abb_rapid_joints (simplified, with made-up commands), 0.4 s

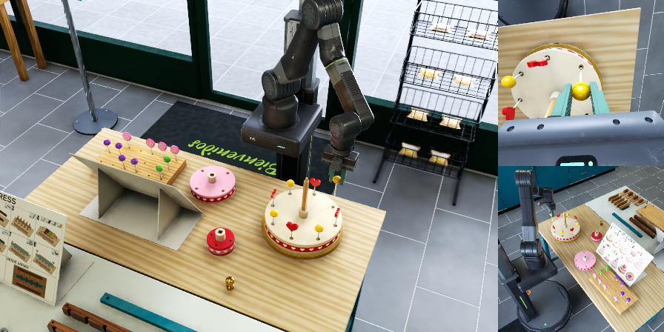R joints -55 37 91 0 52 55, 384 349 196, -1 0 -100, 1 100 0, 27. Torso joints 531. Base. Camera 1646 633 1346, -68 -33 -65, -43 90 -1
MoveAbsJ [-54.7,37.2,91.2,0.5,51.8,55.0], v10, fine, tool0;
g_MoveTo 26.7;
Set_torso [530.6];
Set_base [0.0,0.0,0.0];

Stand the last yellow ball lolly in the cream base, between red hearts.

MoveAbsJ [-54.9,39.0,91.7,0.3,49.1,55.1], v50, fine, tool0;
g_MoveTo 0.0;
Set_base [0.0,-0.1,0.0];
